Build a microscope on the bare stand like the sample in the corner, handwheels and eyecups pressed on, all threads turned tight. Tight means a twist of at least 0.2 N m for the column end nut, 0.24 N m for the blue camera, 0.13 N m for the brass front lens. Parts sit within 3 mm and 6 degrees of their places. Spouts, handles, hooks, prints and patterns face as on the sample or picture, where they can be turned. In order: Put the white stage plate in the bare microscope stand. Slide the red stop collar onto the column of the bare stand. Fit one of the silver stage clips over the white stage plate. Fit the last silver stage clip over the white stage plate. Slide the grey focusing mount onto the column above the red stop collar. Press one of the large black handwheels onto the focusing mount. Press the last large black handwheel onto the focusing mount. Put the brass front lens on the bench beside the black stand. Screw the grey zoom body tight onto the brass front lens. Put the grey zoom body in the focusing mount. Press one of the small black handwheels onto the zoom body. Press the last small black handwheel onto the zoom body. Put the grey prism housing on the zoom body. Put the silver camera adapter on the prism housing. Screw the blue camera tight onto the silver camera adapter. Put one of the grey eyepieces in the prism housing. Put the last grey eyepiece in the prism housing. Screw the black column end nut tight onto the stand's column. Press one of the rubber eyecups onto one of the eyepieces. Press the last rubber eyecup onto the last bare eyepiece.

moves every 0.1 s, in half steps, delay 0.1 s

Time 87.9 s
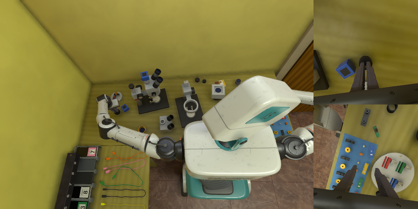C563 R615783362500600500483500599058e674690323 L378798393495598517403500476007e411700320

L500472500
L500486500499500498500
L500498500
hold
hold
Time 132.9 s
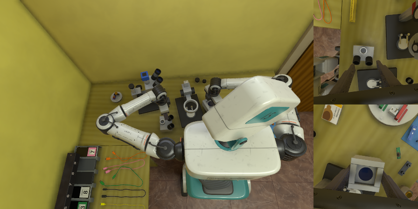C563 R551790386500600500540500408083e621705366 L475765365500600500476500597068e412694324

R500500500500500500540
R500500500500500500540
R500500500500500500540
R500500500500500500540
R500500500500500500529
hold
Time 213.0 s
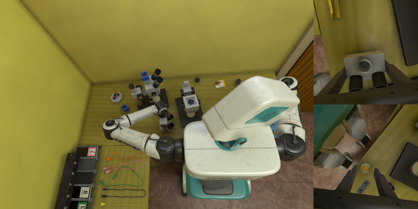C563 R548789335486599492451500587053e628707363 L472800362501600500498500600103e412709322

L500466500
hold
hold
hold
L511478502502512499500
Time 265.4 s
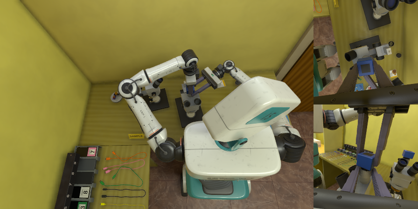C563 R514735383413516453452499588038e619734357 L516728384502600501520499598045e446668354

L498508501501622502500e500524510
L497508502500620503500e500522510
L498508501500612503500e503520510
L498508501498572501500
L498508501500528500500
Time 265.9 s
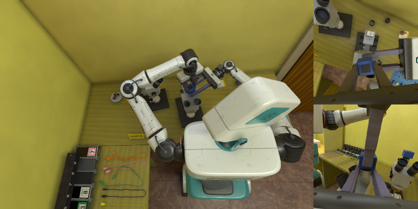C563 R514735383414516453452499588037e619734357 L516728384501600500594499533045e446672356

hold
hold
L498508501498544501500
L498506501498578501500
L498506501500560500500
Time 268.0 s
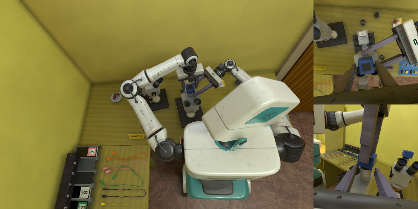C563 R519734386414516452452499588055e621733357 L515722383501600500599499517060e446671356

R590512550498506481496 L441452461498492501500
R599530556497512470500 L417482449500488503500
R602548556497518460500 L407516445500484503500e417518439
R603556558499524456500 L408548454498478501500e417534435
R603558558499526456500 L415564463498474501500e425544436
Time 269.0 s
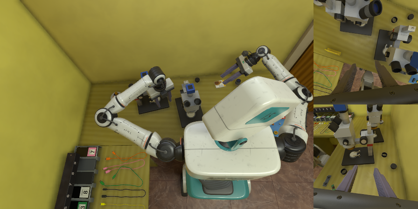C563 R575760418431572490505518598051e645717353 L476730365501600500588499547060e415683326

R604562562507542470500
R603562561510542473500 L500500500
R599562556511542474500
R582560546510536480500
R561560535510526487500
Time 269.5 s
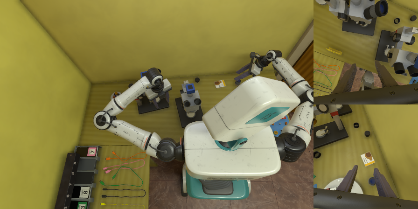C563 R602777433452586519544505590051e653717347 L475731365501600500588500548060e414683325

R536554521507516492500
R516544508
R504526502
hold
hold
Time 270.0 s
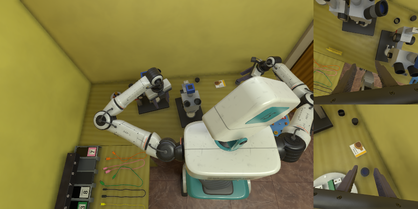C563 R607787436457587525551501586051e653720346 L475731365501600500588500548060e414683325

hold
hold
hold
R498498501
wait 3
R499516498502502499500
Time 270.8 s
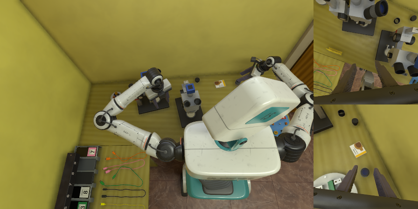C563 R606787436457587525551500586051e652720346 L475731365500600500588500548060e414683325

R498532501
R500542500
R500542500
R500542500
R500534500
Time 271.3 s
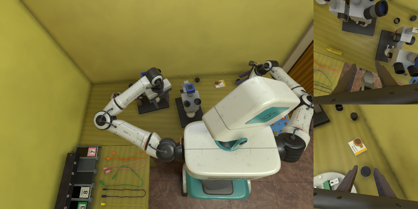C563 R606797436457587526551500586051e650724346 L475731365500600500588500548060e414683325

R500526500
R501520502
hold
hold
R500500500500502500460
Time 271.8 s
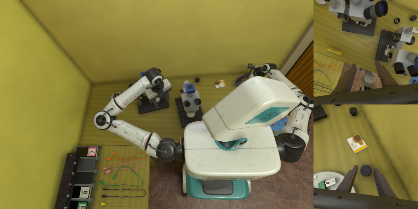C563 R606801436457587526551500586051e649726347 L475731365501600500588500548060e414683325

R500500500500502500460
R500500500500500500460
R500500500
R500500500500500500460
hold
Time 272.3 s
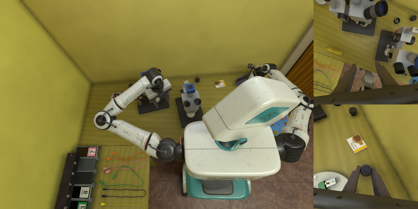C563 R606801436457587526552500585034e649726346 L475731365501600500588500548060e414683325

hold
R500494500
R500488500
R500478500
R500470500
R500464500
R500466500
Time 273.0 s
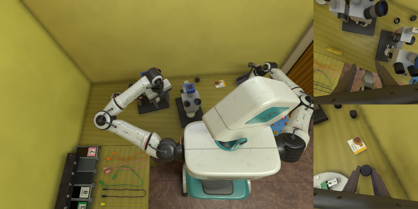C563 R606796436458587526552500585034e651724346 L475731365501600500588500548060e414683325

R500480500
hold
hold
hold
hold
R485482484505490496500
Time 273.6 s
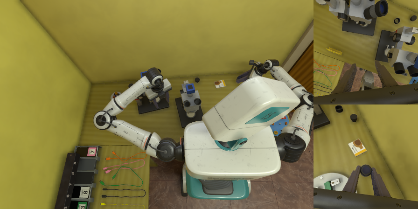C563 R606793436457587526552500585034e652723346 L475731365500600500588500548060e414683325

R468462467507480492500
R450446450510470487500
R435440436512462486500
R426436428514458485500
R425434423515454484500
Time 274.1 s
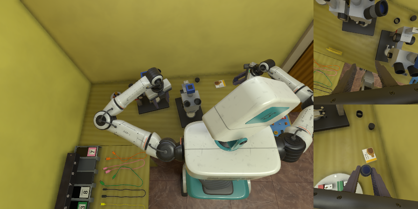C563 R592779422461589524524485596034e658717342 L475731365501600500588500548060e414683325

R424434422515452484500e505466506
R424436422514452485500
R421434421512452486500
R423432420512450486500
R424432422512452486500
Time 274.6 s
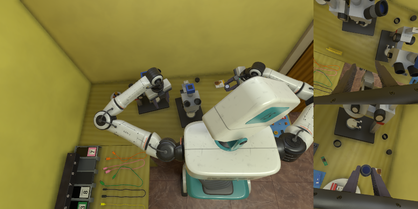C563 R571760400465591520477471593034e657709345 L475731365500600500588500548060e414683325

R425432423512452486500
R427428425510452487500
R428426424510454490500
R430426423510454490500
R428426424510452490500
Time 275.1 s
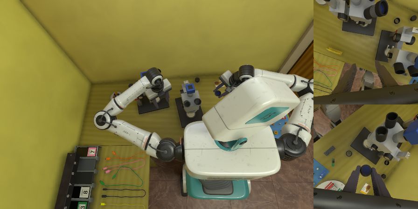C563 R551741379468593516436467570034e644698356 L475731365500600500588500548060e414683325

R423432427511454492500
R420442430510458493500
R422460439509462496500
R428480454508468497500
R447504479504480499500
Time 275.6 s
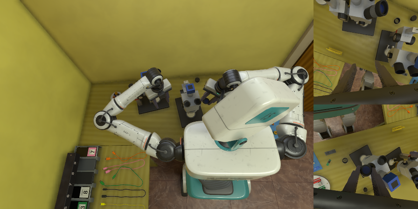C563 R531728361469594513413467537034e622686365 L475731365500600500588500548060e414683325

R470520503503490500500
R489518508
hold
R500500500501500502500
hold
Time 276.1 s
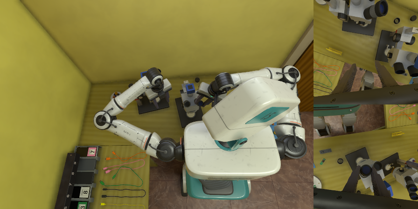C563 R527731362469594512412466532034e619688366 L475731365500600500588500548060e414683325

R501500502
R501504504500502500500
R500508507
R499510508500502500500
R499510508
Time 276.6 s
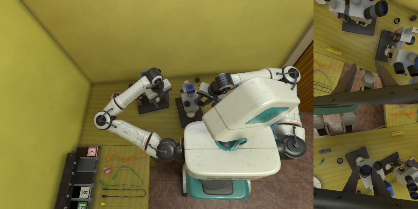C563 R526733363469594513412466534034e619689366 L475731365501600500588500548060e414683325

R499510506
R499508506
R500508507
R499508506
R500504503
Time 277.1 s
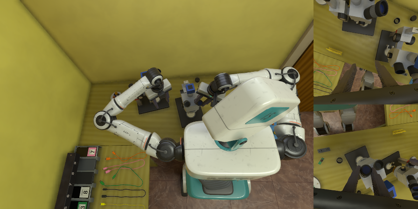C563 R526735365469594513412466534034e620690366 L475731365501600500588500548060e414683325

hold
hold
R498508507
R498518514
R500518513
R500512510
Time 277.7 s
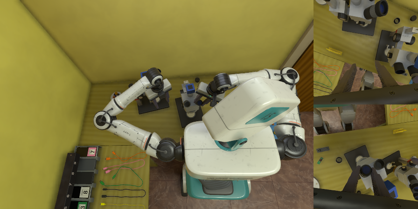C563 R526738367469594513412466534034e620692366 L475731365501600500588500548060e414683325

hold
hold
R500500500
hold
R500500500500500500514
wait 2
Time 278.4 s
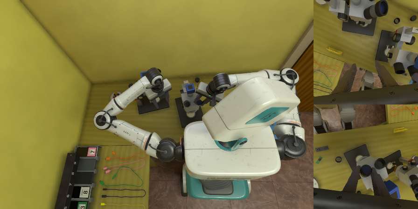C563 R526739368469594513412466534045e620693366 L475731365501600500588500548060e414683325

hold
hold
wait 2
R509474498
R522450496500502500500e520466493
R552450506496514501500
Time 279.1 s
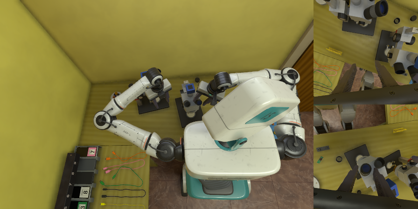C563 R528733367469594513412466534048e622689365 L475731365501600500588500548060e414683325

R578468521491526502500
R597498537488538501500
R605526547486546501500
R608540552483548500500
R608542552486548501500
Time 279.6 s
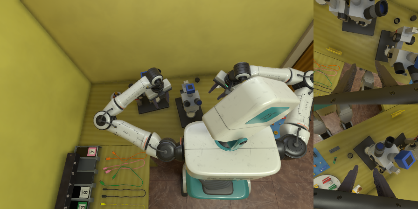C563 R554734377472595513431471567048e644693357 L475731365501600500588500548060e414683325

R608544552487548500500
R607546553487550500500
R605548554487550500500
R604548552487550500500
R604548552488550501500
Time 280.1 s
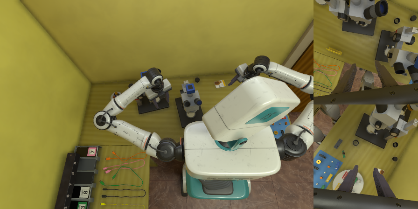C563 R584747392477596512471481594048e660700343 L475731365501600500588500548060e414683325

R604548552490550500500
R605548551490550500500
R604548552490548500500
R604550552491548502500e512504483
R603552551493550500500
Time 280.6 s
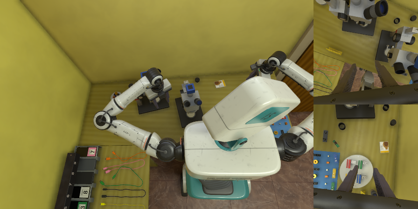C563 R612761406481598512517491598048e666704336 L475731365501600500588500548060e414683325

R601550552493550500500
R601552552493550500500
R601554552494548499500
R596556548494546499500
R581556542494540499500
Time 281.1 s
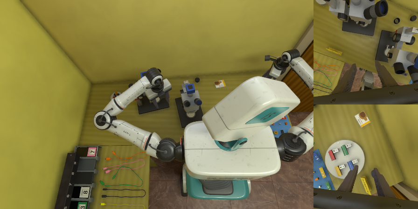C563 R640775420486598512560499580048e664707338 L475731365501600500588500548060e414683325

R561556532497530500500
R536550521499518498500
R516542511502508499500
R502524506
R498508501502500499500
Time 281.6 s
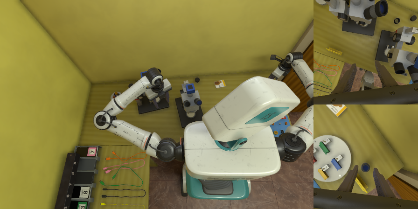C563 R650788425488598512572500570048e660712342 L475731365500600500588500548060e414683325

hold
hold
R498514501
R498530501
R498540501
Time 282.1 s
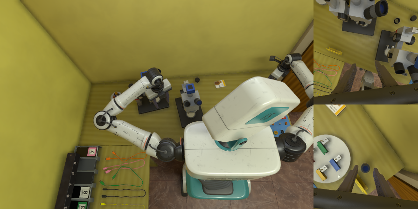C563 R650791425488599512572500570048e659713342 L475731365501600500588500548060e414683325

R498542501
R500540500
R501534502
R500526500
R500518500
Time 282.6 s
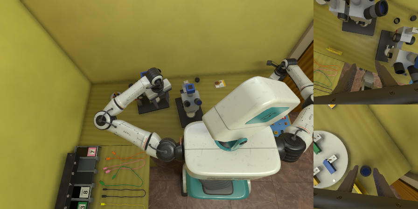C563 R650801425488598512572500570048e657718343 L475731365500600500588500548060e414683325

R500510500
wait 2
R500500500500500500460
R500500500500500500460
R500500500500500500460
R500500500500500500460
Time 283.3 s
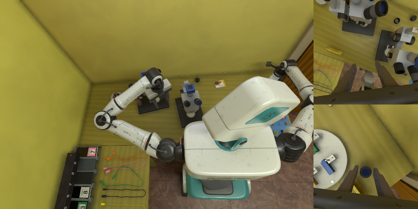C563 R650802425488598513572500570035e656718343 L475731365501600500588500548060e414683325

R500500500500500500490
R500500500500500500490
R500498500500500500490
R500494500
R500488500
R500480500
R500470500
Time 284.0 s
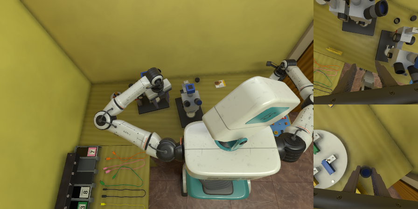C563 R649800425488598513572500570034e657717343 L475731365500600500588500548060e414683325

R500464500
R500466500
R500480500
hold
hold
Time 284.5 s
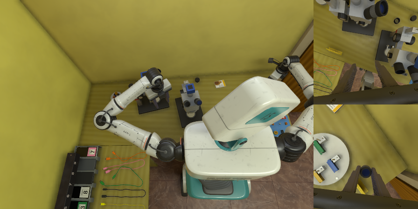C563 R650793425488598513572500570034e659714342 L475731365501600500588500548060e414683325

hold
R499492496500486497500
R500482490501472494500
R501474484501458492500
R500470480501446492500
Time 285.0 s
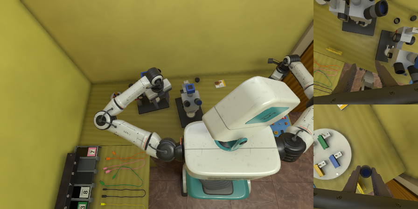C563 R650790423490599511557497582034e660713341 L475731365500600500588500548060e414683325

R500468477501440492500
R500468477501438492500
R500468477500438490500
R500466477500438490500
R502466479498438491500
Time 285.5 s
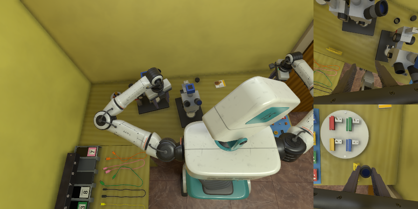C563 R650781417493600507501493600034e664709338 L475731365501600500588500548060e414683325

R500468477500438493500
R500468477500438493500
R502466476497436492500
R502466479495436494500
R500468480496440495500
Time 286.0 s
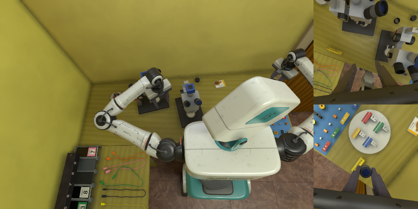C563 R650772411497600503443496582034e667705335 L475731365501600500588500548060e414683325

R500472480498446497500
R500474483498452497500e507482490
R500480487498462497500
R501486492498474497500
R501494494499486498500
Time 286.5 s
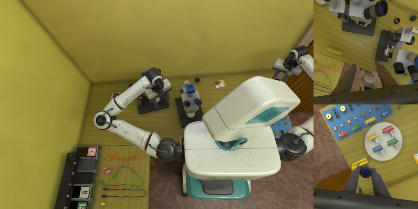C563 R650766407500600500415500553034e668701333 L475731365500600500588500548060e414683325

hold
hold
hold
B500500503
B499500512
B498500525
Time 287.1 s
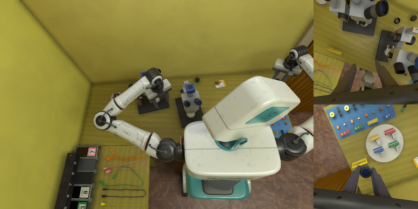C563 R648766408500600500414500550034e667701335 L474731364500600500587500549060e414683323

R496498501 B497500538
L497500500 B496500549
B495500559
L499500498500498500500 B495500566
R498498501 B495499571
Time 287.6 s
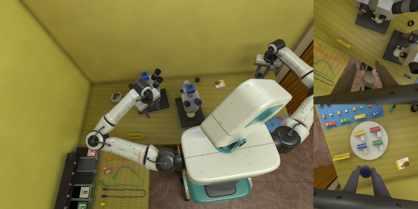C563 R621765424500600500405500532034e654701356 L458731347500600500575500566060e407683295

L499500498 B494499574
B494500574
B494500572
B495500567
B495500561
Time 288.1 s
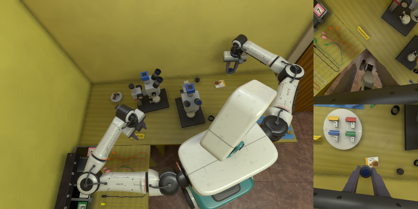C563 R578765436500600500400500505034e628701381 L443731317501600500554499584060e409683253

B496500552
R502500499 B497499541
L501500502 B498499528
B499500515
R506500501 L502500503498502501500
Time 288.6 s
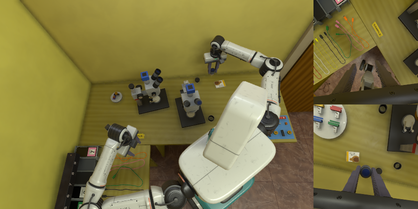C563 R556765438500600500400500491034e614701390 L439730302500600500542500591060e414683234

R503500500
hold
hold
hold
R475486494503494500500
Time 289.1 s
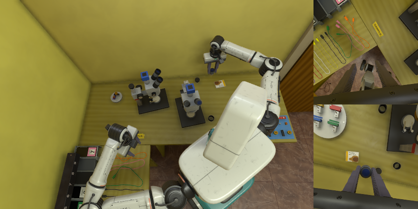C563 R557766438500600500400500492034e614701390 L439731302500600500543500590060e413683235

R447472489507486500500
R422456483510478497500
R405448476512474496500
R397440472514472495500
R396438468515468494500
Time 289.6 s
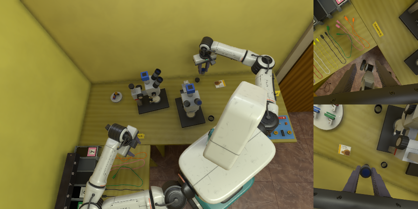C563 R535754433502599510404504471034e601697393 L439731302500600500543500590060e413683235

R399438458515466494500
R403438450517466492500
R409438441517464492500
R417440429517462490500e430458493
R431446414516462488500e439436485
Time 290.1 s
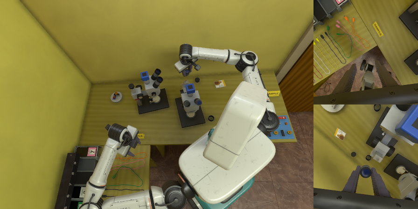C563 R509737418503596527420519443034e580688394 L439731302500600500543500590060e413683235

R443454400515462486500e448418477
R459464391515462486500e450418470
R471470384514464485500e451418461
R486474381512466483500e453414453
R502478379512468483500e457422449
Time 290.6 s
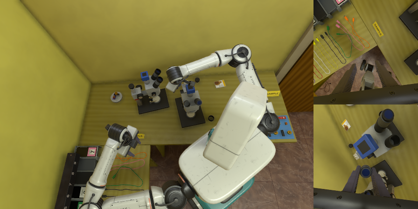C563 R499727388505590543448539424034e567665384 L439730302500600500543500590060e413683235

R524486382511472482500e468428447
R543494391511474482500e475440449
R552504409510478483500e484446452
R551516432506482485500e488462464
R537528465503490490500e490490487
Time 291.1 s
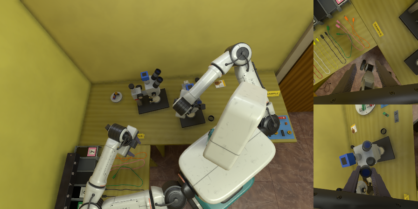C563 R510726361507583555474554420034e560649371 L439730302500600500543500590060e413683235

R518534494501494494500e492508503
R506524505
hold
hold
hold
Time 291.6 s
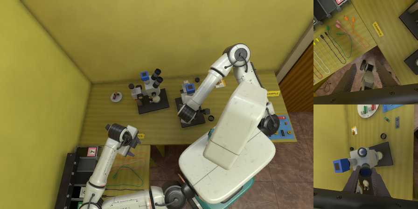C563 R512731361508583555478555420034e559650372 L439731302500600500543500590060e413683235

R497504502498502501500
R495510506
R496512508
R498510507
R498510507
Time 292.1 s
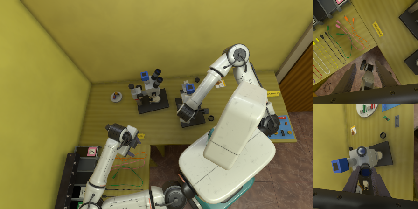C563 R511733362508584554477555419034e559652373 L439731302500600500543500590060e413683235

R499508506
R499508506
R499508506
hold
hold
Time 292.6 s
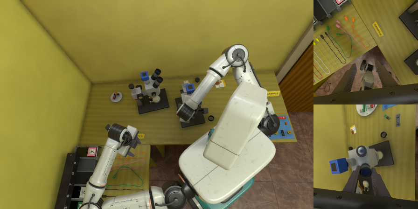C563 R511736364508584554477555419034e558653374 L439731302500600500543500590060e413683235

hold
R499510508
R498518514
R498518514
R499512508
R498506504
